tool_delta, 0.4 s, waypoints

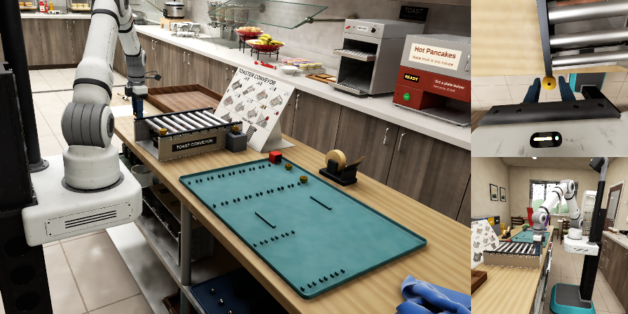R -367 508 1581, 0 100 1, 58 0 -82, 36. Base. Camera 635, 2 39 92, 100 -6 0

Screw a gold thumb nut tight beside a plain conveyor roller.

R500500500500500398500 B500500500
